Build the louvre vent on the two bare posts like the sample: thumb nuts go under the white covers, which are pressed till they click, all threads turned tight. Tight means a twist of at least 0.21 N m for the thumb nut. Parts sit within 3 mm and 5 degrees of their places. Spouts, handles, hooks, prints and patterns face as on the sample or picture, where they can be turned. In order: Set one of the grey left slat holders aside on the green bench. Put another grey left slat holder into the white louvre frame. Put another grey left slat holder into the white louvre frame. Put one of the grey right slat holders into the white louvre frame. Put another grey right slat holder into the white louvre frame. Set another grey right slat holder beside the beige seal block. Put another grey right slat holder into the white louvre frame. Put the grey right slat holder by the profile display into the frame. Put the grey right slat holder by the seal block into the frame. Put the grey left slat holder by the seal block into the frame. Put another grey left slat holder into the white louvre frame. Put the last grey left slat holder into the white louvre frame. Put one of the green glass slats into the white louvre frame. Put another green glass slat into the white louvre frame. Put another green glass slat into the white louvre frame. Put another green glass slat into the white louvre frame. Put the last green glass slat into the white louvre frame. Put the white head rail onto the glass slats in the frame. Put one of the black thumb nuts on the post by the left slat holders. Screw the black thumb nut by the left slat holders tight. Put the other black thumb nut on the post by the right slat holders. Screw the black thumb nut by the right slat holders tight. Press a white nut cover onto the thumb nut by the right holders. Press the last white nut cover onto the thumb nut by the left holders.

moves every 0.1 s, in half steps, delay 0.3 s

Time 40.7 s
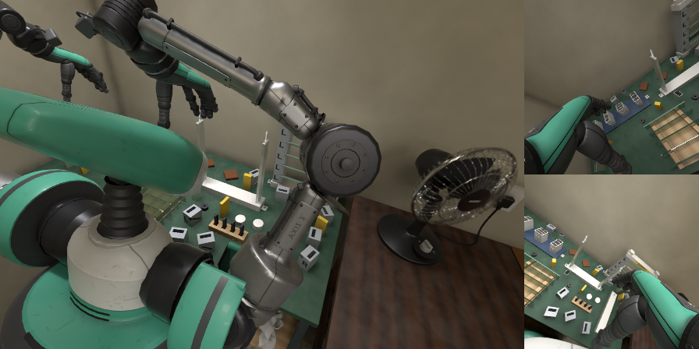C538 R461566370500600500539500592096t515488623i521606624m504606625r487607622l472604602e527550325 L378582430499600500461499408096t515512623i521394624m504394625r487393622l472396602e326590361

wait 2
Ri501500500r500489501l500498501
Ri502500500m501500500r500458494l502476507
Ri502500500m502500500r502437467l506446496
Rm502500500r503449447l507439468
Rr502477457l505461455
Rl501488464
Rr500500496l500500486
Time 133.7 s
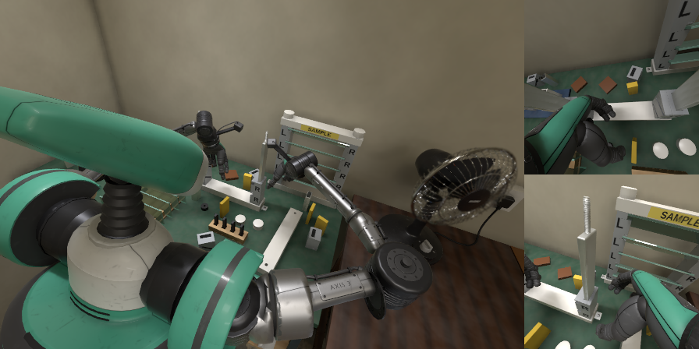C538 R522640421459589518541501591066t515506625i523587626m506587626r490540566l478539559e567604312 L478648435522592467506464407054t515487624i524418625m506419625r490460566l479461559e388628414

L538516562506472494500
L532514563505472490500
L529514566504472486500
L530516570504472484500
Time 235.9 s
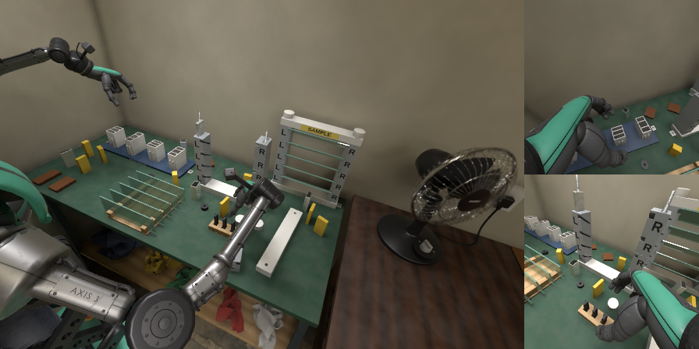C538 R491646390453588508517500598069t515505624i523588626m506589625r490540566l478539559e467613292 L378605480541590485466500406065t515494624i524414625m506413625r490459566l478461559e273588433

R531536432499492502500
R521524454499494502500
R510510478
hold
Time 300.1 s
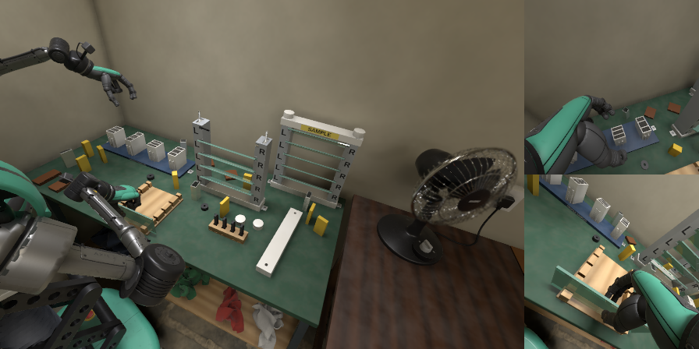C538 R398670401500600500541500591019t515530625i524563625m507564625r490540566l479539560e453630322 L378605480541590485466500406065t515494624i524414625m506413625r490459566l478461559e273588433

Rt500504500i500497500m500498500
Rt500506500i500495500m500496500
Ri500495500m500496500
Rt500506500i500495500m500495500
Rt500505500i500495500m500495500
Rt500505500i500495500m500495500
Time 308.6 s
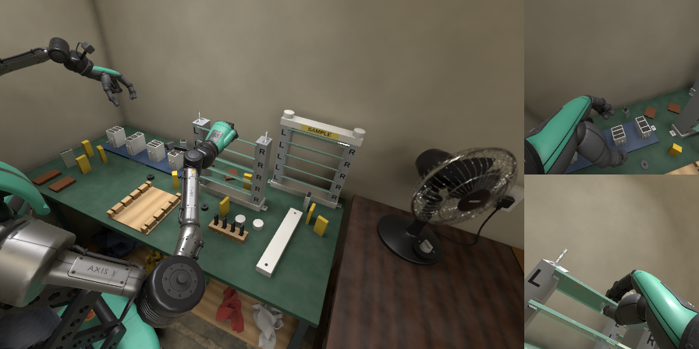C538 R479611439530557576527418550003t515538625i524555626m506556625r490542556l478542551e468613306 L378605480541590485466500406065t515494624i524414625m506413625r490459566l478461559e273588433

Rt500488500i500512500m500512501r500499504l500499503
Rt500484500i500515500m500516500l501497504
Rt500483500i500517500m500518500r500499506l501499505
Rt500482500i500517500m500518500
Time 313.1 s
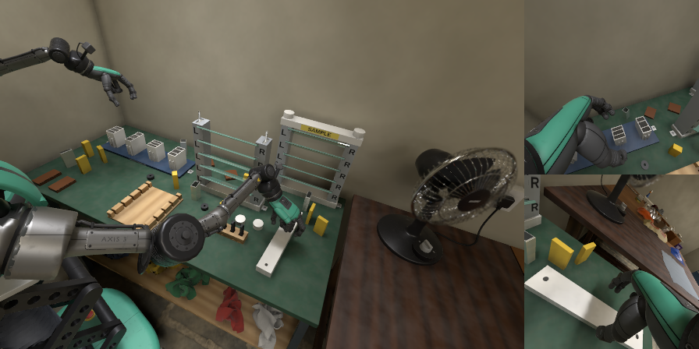C538 R534666392500600501589501454071t514504624i524589626m506589625r490540566l478539560e463612331 L378605480541590485466500406065t515494624i524414625m506413625r490459566l478461559e273588433

R494546498498502499500
R496554499498504499500
R497548501
R497544501
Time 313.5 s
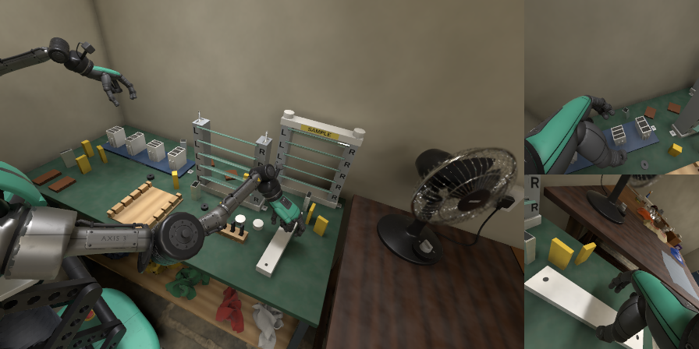C538 R534668391500600500589500454071t514504624i524589626m506589625r490540566l478539560e463613332 L378605480541590485466500406065t515494624i524414625m506413625r490459566l478461559e273588433

R498538499500500500500
R500522500
hold
hold
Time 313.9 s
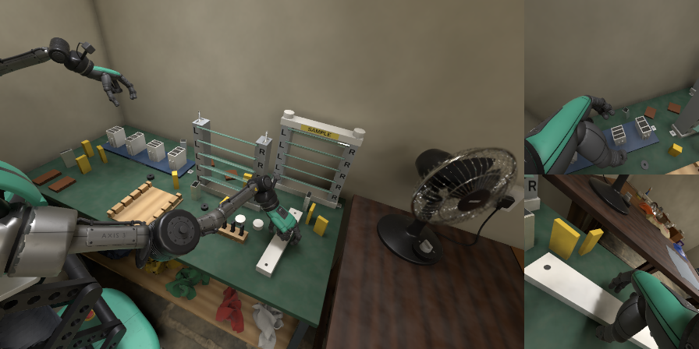C538 R533679391500600499588499453071t514504624i524589626m506589625r490540566l478539560e459615336 L378605480541590485466500406065t515494624i524414625m506413625r490459566l478461559e273588433

hold
Rt501503500i500498500m500497500
Rt501505500i500496500m500495500
Rt500505500m500495500
Rt500505500i500496500m500495500
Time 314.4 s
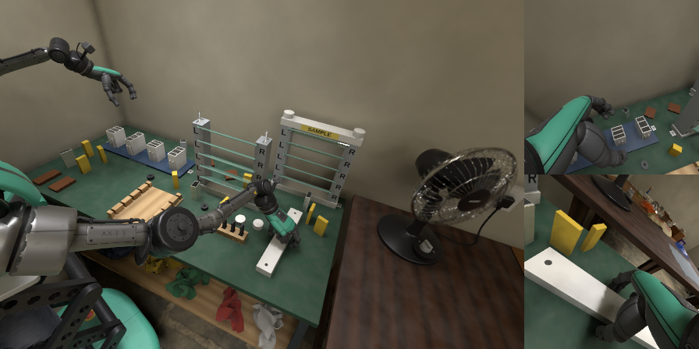C538 R533682391500600499588500453070t515504624i524589626m506589625r490540566l478539560e459615338 L378605480541590485466500406065t515494624i524414625m506413625r490459566l478461559e273588433

Rt500504500i500496500m500495500
Rt500504500i500496500m500495500
Rt500504500i500496500m500495500
Rt500504500i500495500m500495500
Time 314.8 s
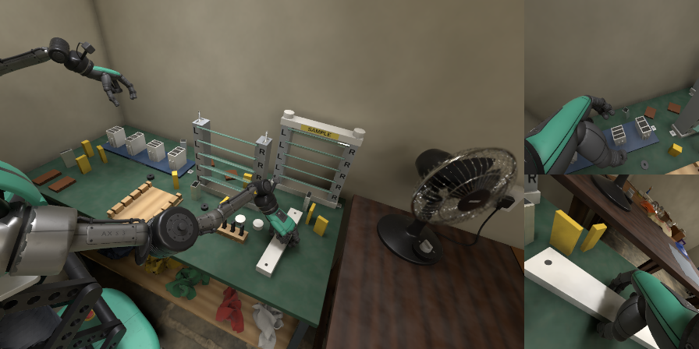C538 R533682391500600499588500453059t515510624i524584626m506583625r490540566l478539560e459615337 L378605480541590485466500406065t515494624i524414625m506413625r490459566l478461559e273588433

Rt500504500i500495500m500498500
Rt500499500i500495500m501500500
Rt500501500i500499500m500499500
Rt501515498i499493499m500492498r500500499l501500499
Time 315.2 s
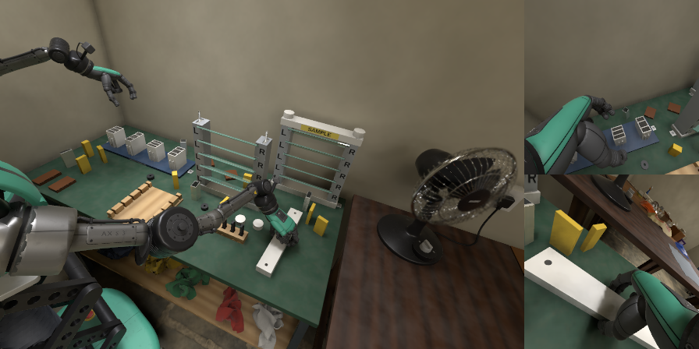C538 R533682391500600499588500453050t515513624i524579626m506578626r490540566l478539560e459615337 L378605480541590485466500406065t515494624i524414625m506413625r490459566l478461559e273588433

Rt502531493i498486497m499485495r500500497l501500497
Rt503541487i498480495m499480493
R500494500t503539488r500500497
R500466500t504540487i498479495m500479493r500500497l500500498
R500432500l500500498
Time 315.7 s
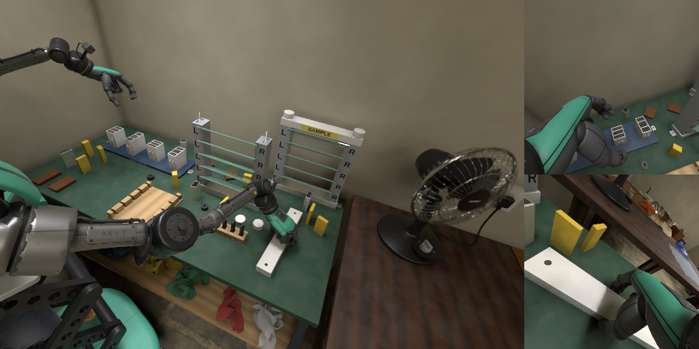C538 R533682391500600499588500453047t515515624i523577625m506577625r490540564l479540558e459615337 L378605480541590485466500406065t515494624i524414625m506413625r490459566l478461559e273588433

R500412500m500479494r500500497l501501498
R499404502500496500500r500500497l501501498e524478475
R500398507500492500500e525472480
R501396513499486502500t503540487r500501497l500500498e522470485
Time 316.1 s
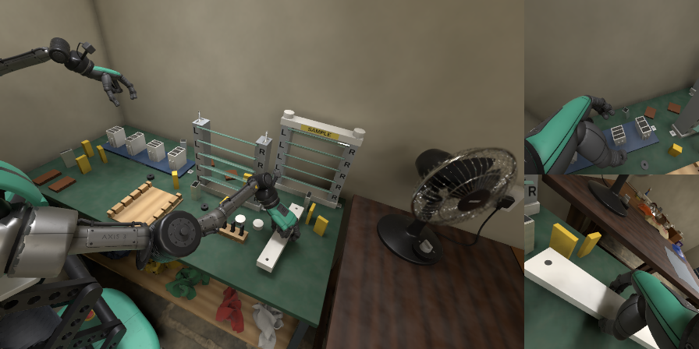C538 R533673392500600499588499453046t515516624i523576625m506577625r490540561l479540555e460614334 L378605480541590485466500406065t515494624i524414625m506413625r490459566l478461559e273588433

R501396520499478502500e519468493
R502392526500472500500e517464497
R502390530500466500500r499501499l500501499e514460500
R502392530500464500500e514458504
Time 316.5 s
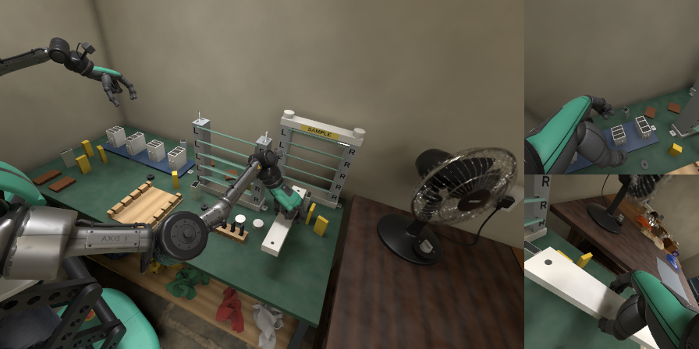C538 R533652393500600499592500460046t515516624i523576625m506577625r491541558l479540553e465609330 L378606480541590485466500406065t515494624i524414625m506413625r490459566l478461559e273588433

R502390533500464500500
R504390534500464500500i499479495r500502499l500501499
R504390534500464500500
R503392531500464500500
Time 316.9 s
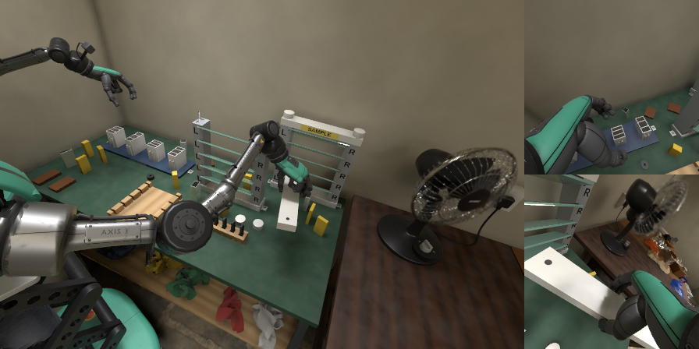C538 R533629400500600499599499484046t515516624i523576625m506577625r490542556l478541552e468601330 L378605480541590485466500406065t515494624i524414625m506413625r490459566l478461559e273588433

R498396532502464501500
R493400536500464500500
R485412541501462498500
R475426546501462498500
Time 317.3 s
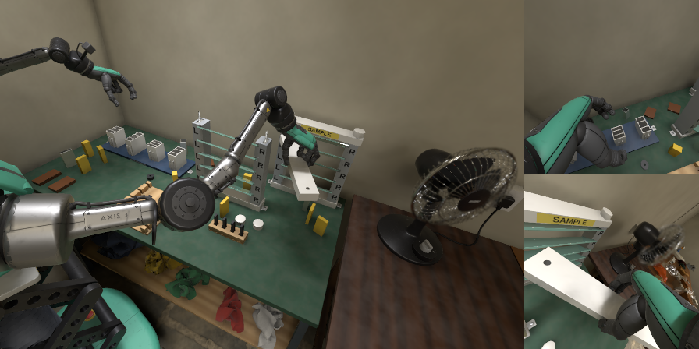C538 R534606407500600499599500511046t515516624i524576625m507577625r490543556l478542551e469590334 L378605480541590485466500406065t515494624i524414625m506413625r490459566l478461559e273588433

R464442548500462500500
R455454550500462500500
R444470552502462501500
R435484555502462501500
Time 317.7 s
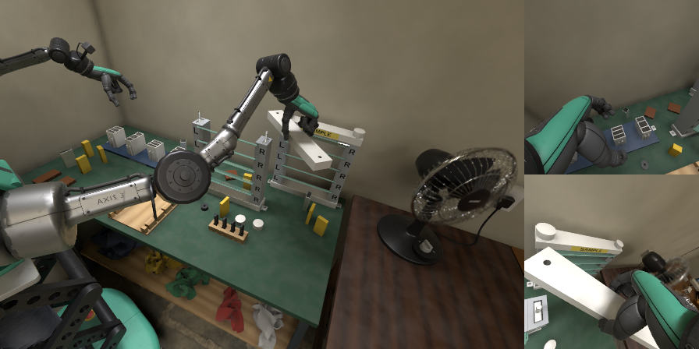C538 R530589416501600499592499538046t515516624i524576625m507577625r490543556l478542551e467579341 L378605480541590485466500406065t515494624i524414625m506413625r490459566l478461559e273588433

R424500560500462500500e490506515
R418512563500464500500
R412518564500464500500
R410522563502464501500
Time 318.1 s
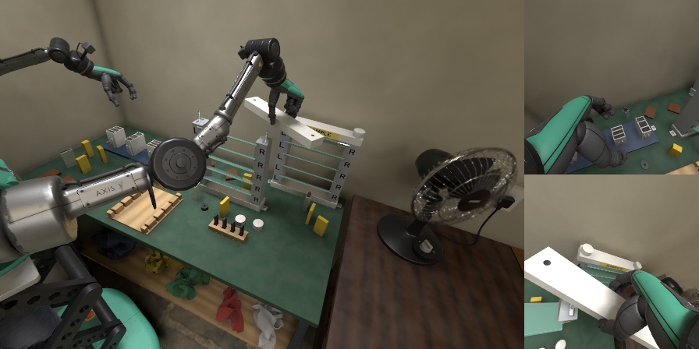C538 R517584427501600500578500563046t515516624i524576625m507577625r490543556l478542551e464576346 L378605480541590485466500406065t515494624i524414625m506413625r490459566l478461559e273588433

R410524563502464501500
R414524561502464501500
R424520553500468500500
R442516541499476502500
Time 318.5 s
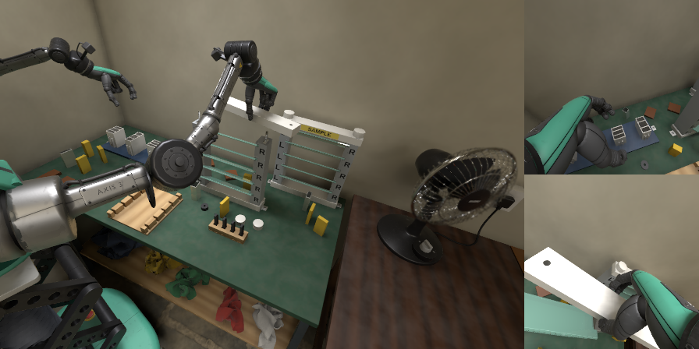C538 R499588441501600500558499581046t515516624i525576625m507577625r490543556l478542551e461580350 L378605480541590485466500406065t515494624i524414625m506413625r490459566l478461559e273588433

R468508522
R488500507502496501500
Rt505540487
hold
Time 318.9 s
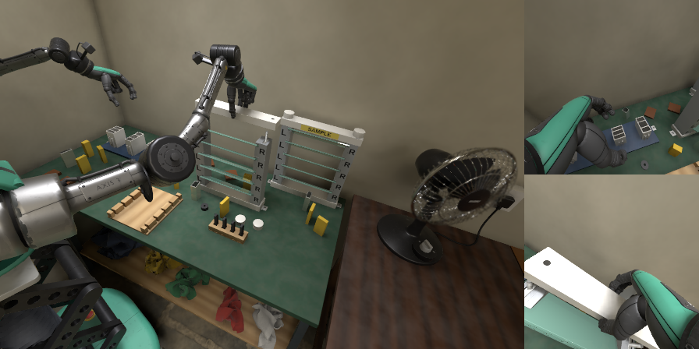C538 R484593452501600500540500592046t515516624i525576625m507577625r490543556l478542551e456582356 L378605480541590485466500406065t515494624i524414625m506413625r490459566l478461559e273588433

hold
hold
R495496489499500497500
R490496479497500493500
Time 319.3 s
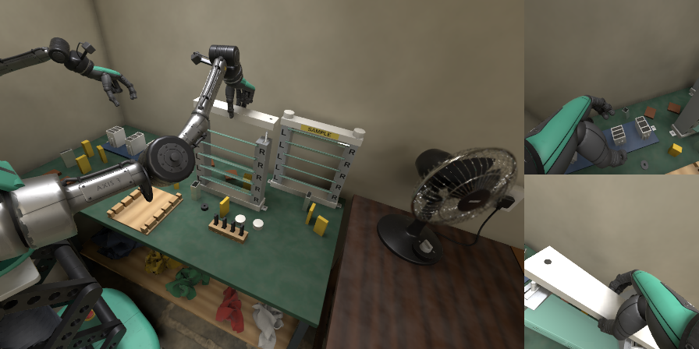C538 R484593452501600500539499592046t516516624i525576625m507577625r490543556l478542551e455582356 L378605480541590485466500406065t515494624i524414625m506413625r490459566l478461559e273588433

R487496472496500492500
R488496475497500493500
R492500483
R496504492
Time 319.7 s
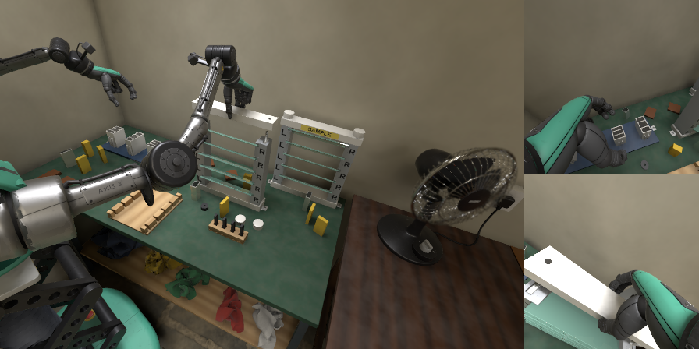C538 R483592449504600499539499592046t516516624i525576625m507576625r490543556l478542551e457584355 L378605480541590485466500406065t515494624i524414625m506413625r490459566l478461559e273588433

R497508498
R498510499
R500510500
R498508499
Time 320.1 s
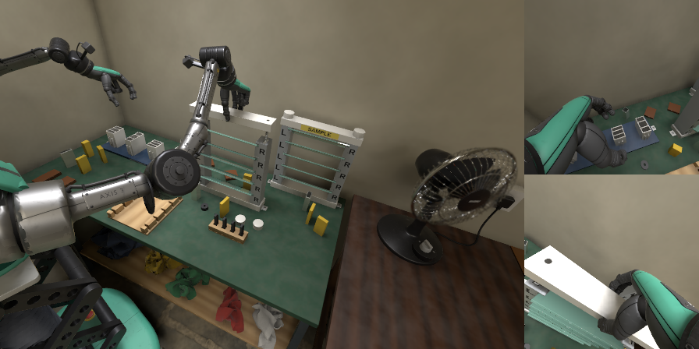C538 R481593446506600498539499592046t516516624i525576625m507576625r490543556l478542551e459587352 L378605480541590485466500406065t515494624i524414625m506413625r490459566l478461559e273588433

R499506497502502501500
R499504497
R499502497501502503500
R498498496501502503500
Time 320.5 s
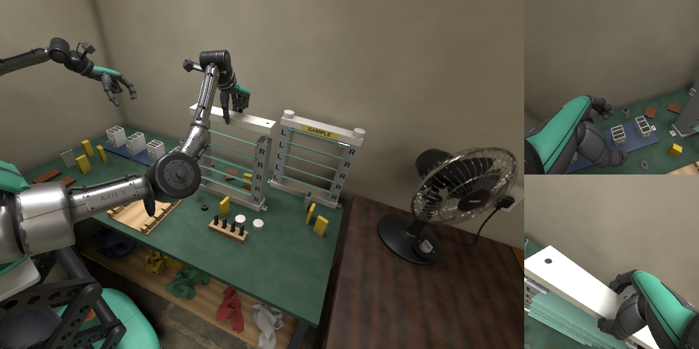C538 R481596446506600498539499592046t516516624i525576625m507576625r490543556l478542551e459589351 L378605480541590485466500406065t515494624i524414625m506413625r490459566l478461559e273588433

R499500494501504503500t502540487e507498493
hold
R501502498501500503500
R500504500
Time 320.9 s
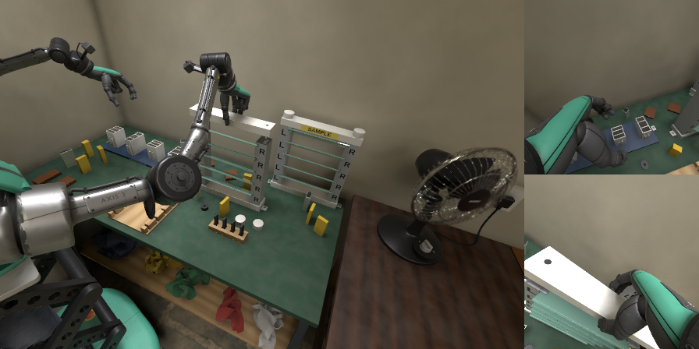C538 R481597446504600499541499591046t516516624i525576625m507577625r490543556l478542551e459590351 L378605480541590485466500406065t515494624i524414625m506413625r490459566l478461559e273588433

R500504500502498501500
hold
hold
hold
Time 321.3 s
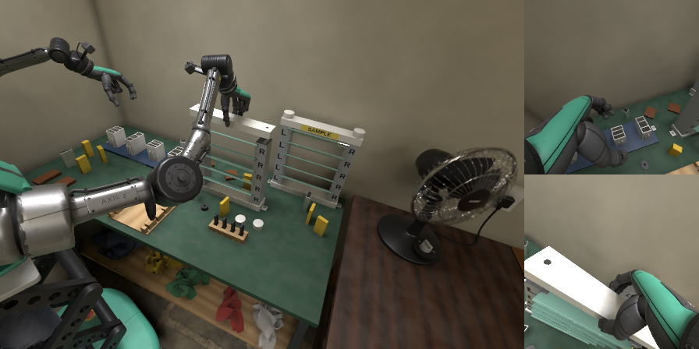C538 R481598446503600500541499591046t515516624i525576625m507577626r490543556l478542551e460590350 L378605480541590485466500406065t515494624i524414625m506413625r490459566l478461559e273588433

R499500497
R499504497
R500508500
R500508500
R498508499
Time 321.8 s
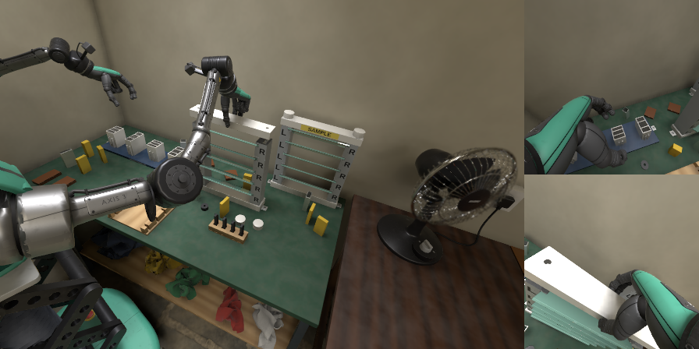C538 R482598446503600500541499591046t515516624i525576625m507577626r490543556l478542551e460590350 L378605480541590485466500406065t515494624i524414625m506413625r490459566l478461559e273588433

R498508499
R498508499
R501508498
R501508498
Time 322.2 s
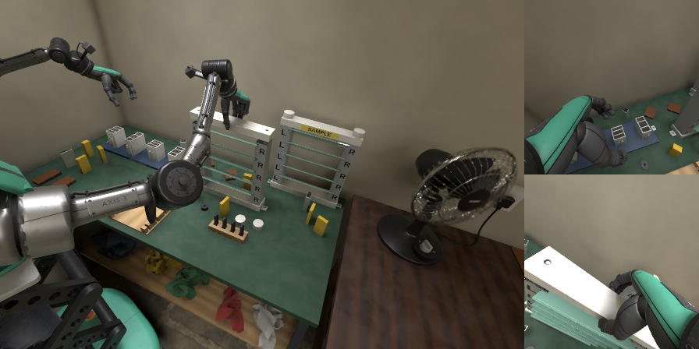C538 R482601446503600500541499591046t515516624i525576625m507577626r490543556l478542551e460592349 L378605480541590485466500406065t515494624i524414625m506413625r490459566l478461559e273588433

R498508499
R498508499
R500506500
hold
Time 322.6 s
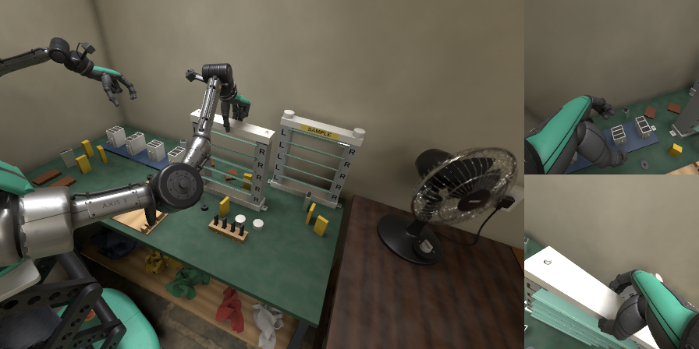C538 R482603446503600500541499591046t515516624i525576625m507577626r490543556l478542551e460593349 L378605480541590485466500406065t515494624i524414625m506413625r490459566l478461559e273588433

hold
R499502497t503531492i498484497m499484495 Lt500496500i500503500m500503500
Rt501511499i499495500m500494499 Lt500494500i500505500m500505500
Rt500499500i500501500m500501500 Li500505500
R500502500t500499500i500501500m500501500 Lt500495500i500505500m500505500
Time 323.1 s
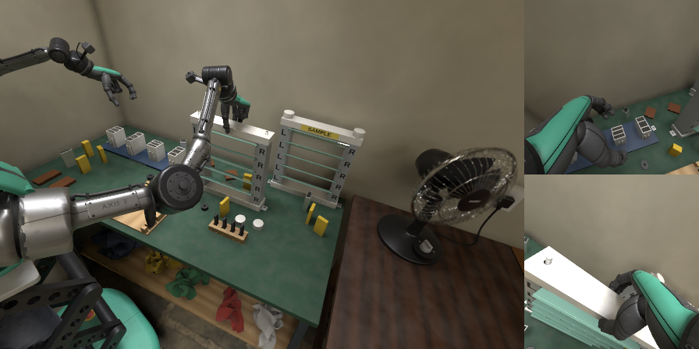C538 R482604446503600500541499591046t515516624i525576625m507577626r490543556l478542551e460594348 L378605480541590485466500406065t515494624i524414625m506413625r490459566l478461559e273588433

Rt500498500i500501500m500501500 Lt500495500i500505500m500505500
Rt500498500i500502500m500502500 Lt500501500i500501500m500501500
Rt500494500i500505500m500505500r500499501l500499501 Lt500491500i500505500m500504500r500500499
Rt500491500i500510500m500510500r500499502 Lt500499500i500501500m500502500r500501500
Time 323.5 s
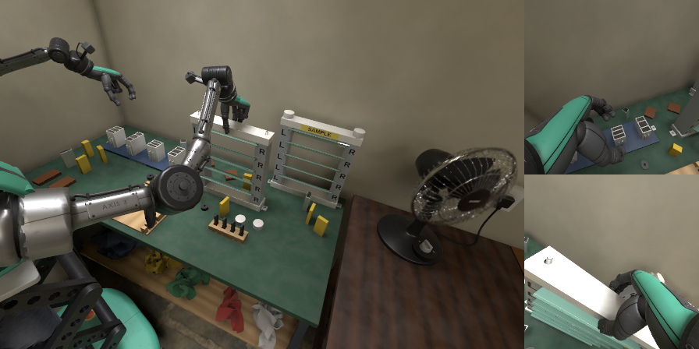C538 R481604446503600500541499591050t515514625i524578626m507579626r490543556l478542551e460594348 L378605480541590485466500406054t515488624i524419625m506418625r490459566l478461559e273588433

Rt500493500i500507500m500507500r500498506l500499504 Lt500492500i500504500m500504500r500500499
Rt500497500i499503500m499503500r500499504l501498506 Lt500502500i500499500m501500500r500500501
R500494500t500501500r500497504 L501504498500502500500m500499500
R501470498r500499505l500500503 L506524494502510504500
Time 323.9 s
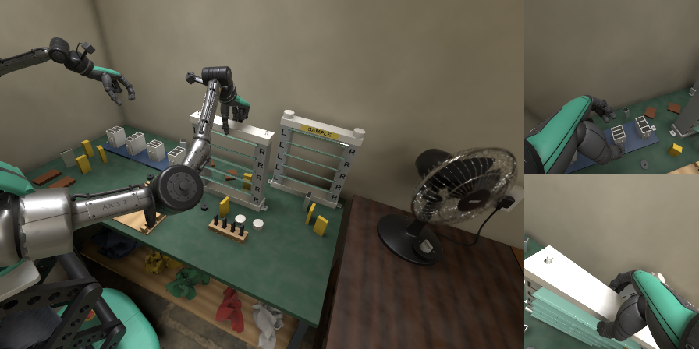C538 R481604446503600500541499591061t515508625i524584626m507584626r490542557l478541551e460594348 L378605480541590485466500406044t515482624i524424625m506423625r490460566l478461559e273588433

R500446493l500500502 L512550489505520511500
R500444467r500501503 L518568483506528513500
R500458438l501499502 L521576483507532514500
R504478414r500500501 L522578481510534514500
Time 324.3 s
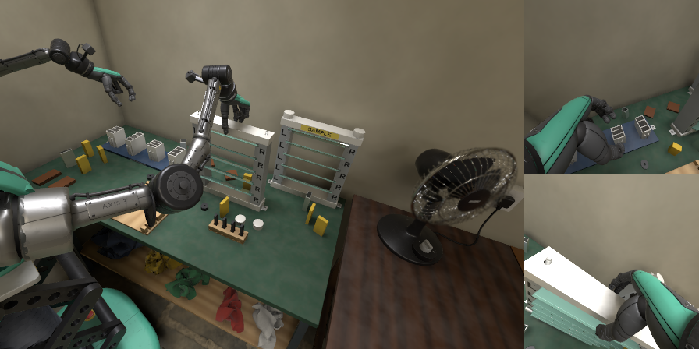C538 R482602446503600500541499591066t515506625i524587626m506587626r490540563l478540557e460593349 L379607479540590484463500407046t515483624i524423625m506423625r490460566l478461559e274588433

R505492405499500502500 L520580480511534512500
R502500413 L520578480511534512500
R500502428 L520578480511534512500
R499502458 L519580482512534510500
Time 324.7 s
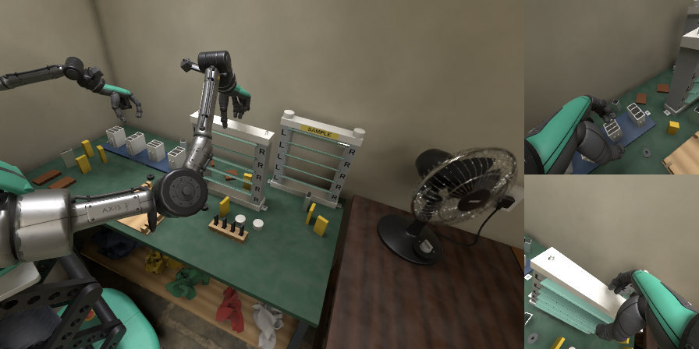C538 R482593434503600501541498591066t515506625i523587626m506587626r490540566l479539559e465593342 L382624476526595482443500418046t515484624i524423625m506422625r490460567l478461559e277594435

R500500486 L518580481512532510500
L518580481513532509500
L520578480514534507500
L520580480514534507500
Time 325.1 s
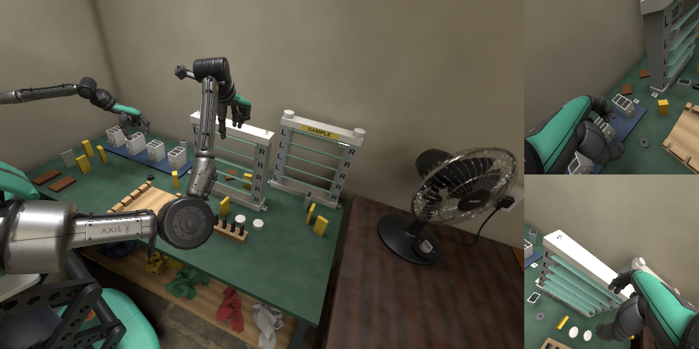C538 R482593420503600501541498591066t515506625i523587626m506587626r490540566l479539560e469598331 L386641471513598485424500435046t515484624i524423625m506422625r490460567l478461559e281601435

L519578479514532507500
L515566481514528504500e518520498
L512552486512522503500e513512499
L507528493
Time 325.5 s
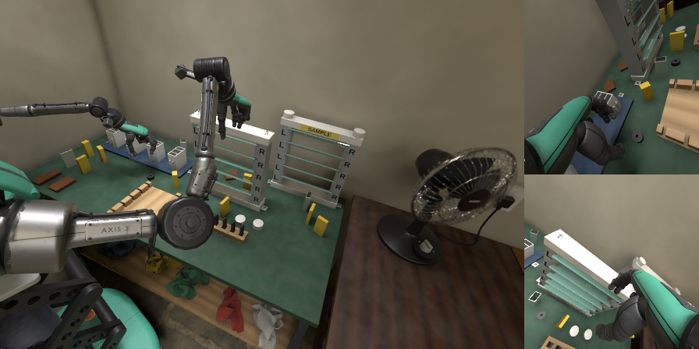C538 R482593420502600500541499591066t515506625i523587626m506587626r490540566l479539560e469598331 L390658467504600492410500456046t515484624i524423625m506422625r490460567l478461559e286609435

L502510497502504501500
hold
hold
L501526498501498498500
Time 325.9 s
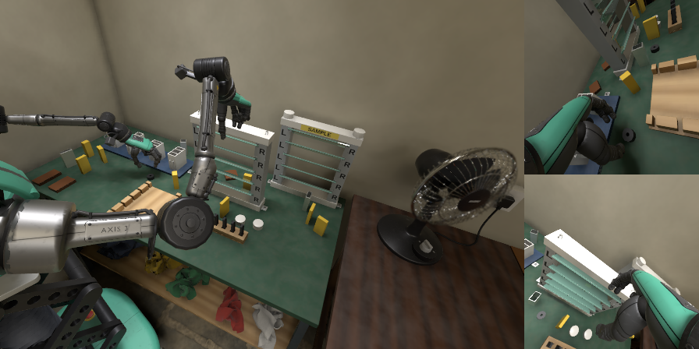C538 R482593420502600500541499591066t515506625i523587626m506587626r490540566l479539560e469598331 L392670465500600500404500471046t515484624i524423625m506422625r490460567l478461559e289612434

L501554498
L501562498
L503552499
L501538498
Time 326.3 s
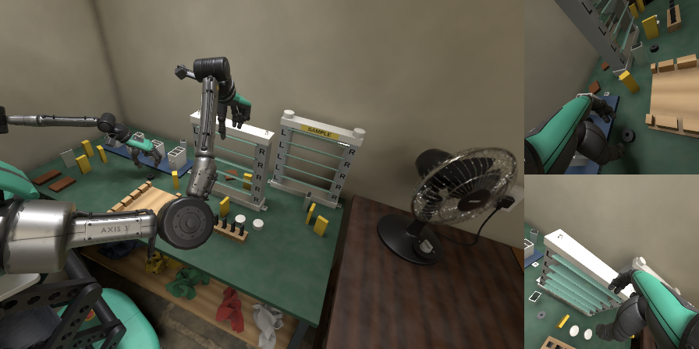C538 R482593419502600500541499591066t515506625i523587626m506587626r490540566l479539560e469598331 L393672465500600500404500471046t515484624i524423625m506422625r490460567l478461559e289613434

L500526500
L500512500
hold
hold
